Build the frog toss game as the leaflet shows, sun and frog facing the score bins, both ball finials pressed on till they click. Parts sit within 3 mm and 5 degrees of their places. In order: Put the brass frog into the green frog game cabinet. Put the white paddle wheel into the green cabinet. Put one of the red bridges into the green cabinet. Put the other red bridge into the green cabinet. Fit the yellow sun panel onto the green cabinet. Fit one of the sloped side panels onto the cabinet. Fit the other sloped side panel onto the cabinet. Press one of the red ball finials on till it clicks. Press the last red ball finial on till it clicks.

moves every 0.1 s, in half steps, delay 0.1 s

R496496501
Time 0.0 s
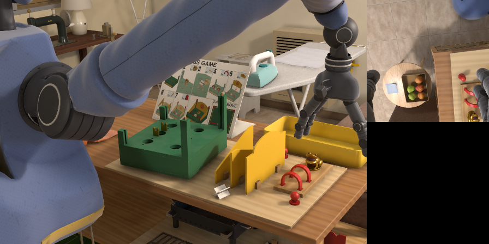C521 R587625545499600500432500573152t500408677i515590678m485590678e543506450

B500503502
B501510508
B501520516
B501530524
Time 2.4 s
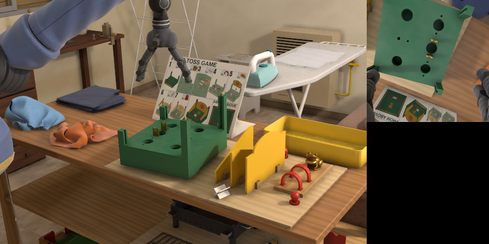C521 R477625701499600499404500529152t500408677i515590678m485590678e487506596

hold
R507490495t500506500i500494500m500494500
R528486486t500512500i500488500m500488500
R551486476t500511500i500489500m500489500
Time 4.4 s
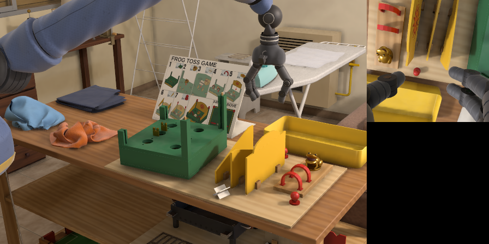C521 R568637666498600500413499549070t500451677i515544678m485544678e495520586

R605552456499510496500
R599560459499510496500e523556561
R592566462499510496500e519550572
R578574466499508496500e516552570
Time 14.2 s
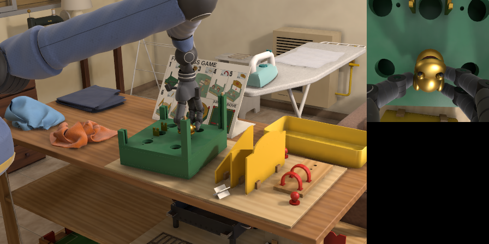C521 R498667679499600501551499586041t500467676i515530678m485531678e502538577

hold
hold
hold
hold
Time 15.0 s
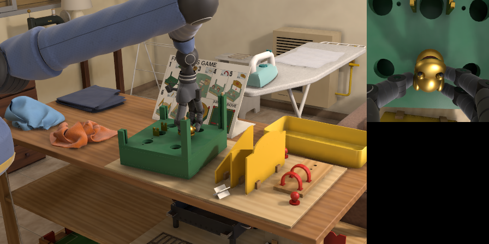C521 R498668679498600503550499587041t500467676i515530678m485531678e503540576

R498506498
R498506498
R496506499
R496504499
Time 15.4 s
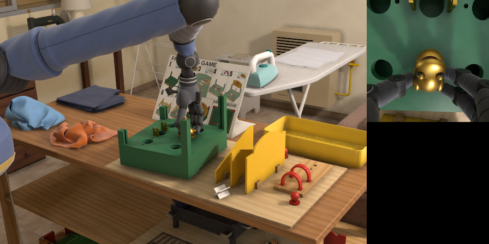C521 R498670679498600502550499587041t500467676i515530678m485531678e503541576

R498506498
R498506498
hold
R498494498
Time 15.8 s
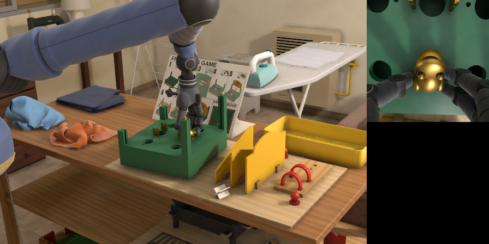C521 R498672679498600502550499587041t500467676i515530678m485532678e503542577

hold
hold
Rt500528491i500477492
hold
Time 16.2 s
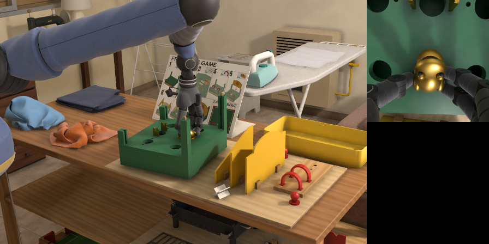C521 R498672679498600502550499587041t500467676i515530678m485531678e503542577

hold
R498498498t500517495i500485496m500486496
Rt500503499i500497499m500497499
Rt500499500i500501500m500501500
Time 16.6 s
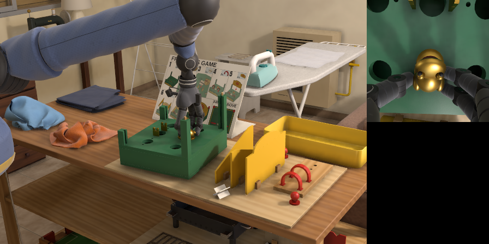C521 R498672679498600502550499587042t500467676i515530678m485532678e503542577

Rt500498500i500502500m500502500
Rt500497500i500503500m500503500
Rt500494500i500507500m500505500
Rt500492500i500508500m500506500
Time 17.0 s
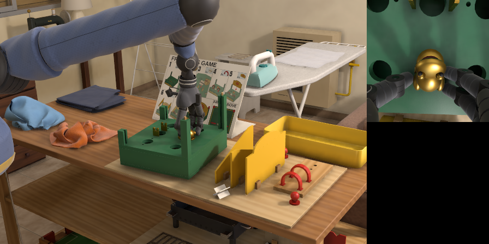C521 R498672679498600502550499587048t500464676i515534678m485535678e503542577

Rt500492500i500505500m500504500
hold
Rt500496501
Rt500499501i500499500m500499500
Rt500504500i500497499m500497500
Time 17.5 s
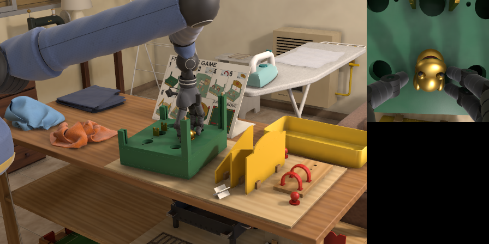C521 R498672679498600502550499587061t500456676i515540678m485540678e504542577

Rt500509499i500494499m500494499
Rt500503500i500501500m500501500
R498490500
R498476500
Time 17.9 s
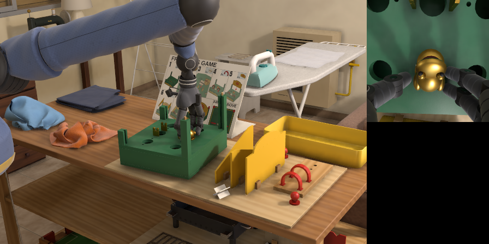C521 R498672678498600502550499587054t500461676i515537678m485537678e504542577

R497456496
R499434492500496500500t500499500
R502420486500490500500e481456479
R506414475500480500500e466422477
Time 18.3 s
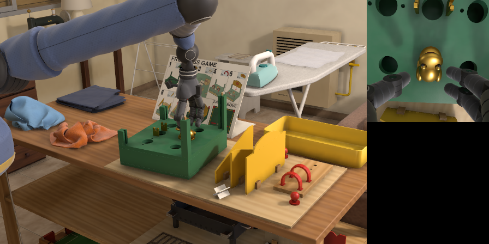C521 R498662678498600503548499588057t500459677i515539678m485539678e502540574

R509412464498472498500e463422469
R515422451498470498500e455416466
R521434438498468500500e450418459
R526440428498468500500e452432448
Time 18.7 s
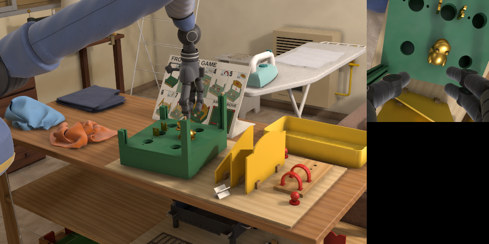C521 R501646670498600502530498595058t500459677i515539678m485539678e494523566

R530456415498466500500e460458435
R534474402498462498500e460468431
R537498392498458498500e462476433
R538520387498456498500e465482440
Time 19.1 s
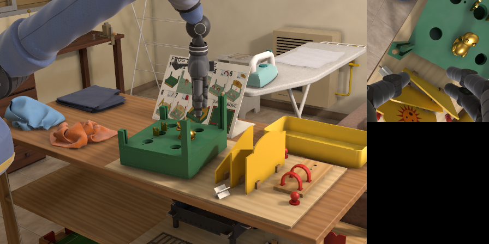C521 R508638651498600501504499600058t500459677i515539678m485539678e484512553

R537544394498456498500
R534562400498456498500
R529578411498456498500
R527590419499456496500
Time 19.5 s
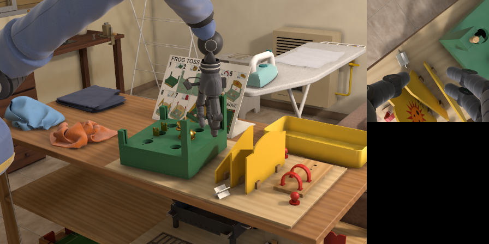C521 R516649629498600500472499596058t500459677i515539678m485539678e478509541

R522596430499458496500
R517598439500460498500
R513590452500470498500
R511576464500482498500
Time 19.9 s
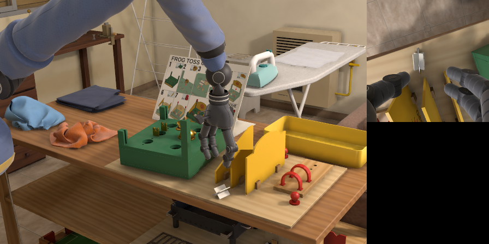C521 R521670615498600500445499583058t500459677i515539678m485539678e480514539

R507556477499492496500
R502540484
R499522490
hold
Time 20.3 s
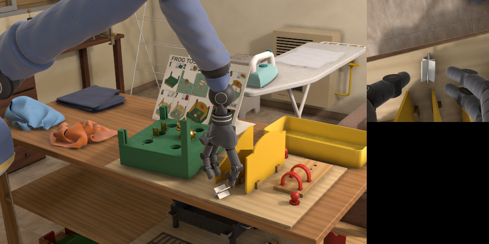C521 R522682611499600500440500580058t500459677i515539678m485539678e484520540

hold
R498496500500500500500
hold
Rt500502500i500498500m500498500
R498508498500496500500t500511500i500489500m500489500
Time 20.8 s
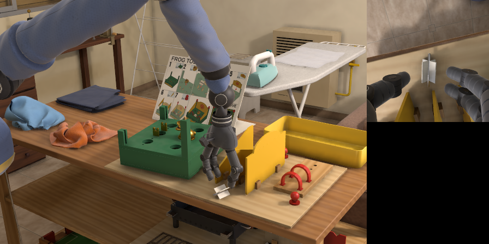C521 R523682611499600500440500580058t500459677i515539678m485539678e484520540

R496522501500492500500t500505499i500496499m500496499
R496534503502492500500t500501500i500499500m500499500
R496540501502494500500t500501500i500499500m500499500
R496534499t500513497i500490498m500491498
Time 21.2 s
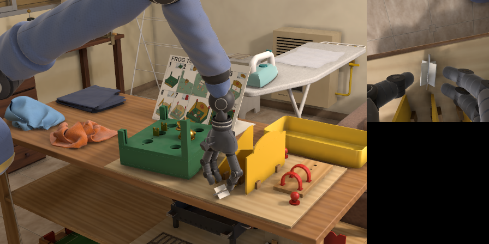C521 R522687611499600500437500578046t500465676i515534678m485534677e486523541

R496522499t500501500i500499500m500499500
R496510501t500500501i500500501m500500501
Rt500508498i500493499m500493499
R498498498t500499500i500500501m500501500
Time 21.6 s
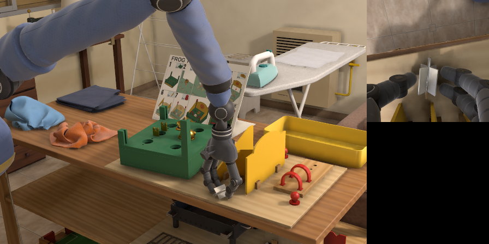C521 R522693611499600500436499577039t500469676i515531678m485531677e488527542

Rt500507498i500494499m500494499
Rt500498502i500499501m500500501
Rt500501501i500496500m500497501
Rt500501502i500496501m500497501
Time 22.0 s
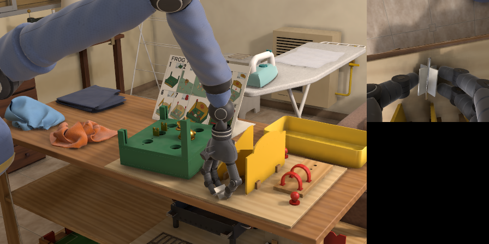C521 R522693611499600500436499577029t500475675i515525677m485526677e488527542

Rt500503500i500496500m500496500
Rt500504500i500495500m500495500
Rt500505500i500495500m500495500
Ri500495500m500496500
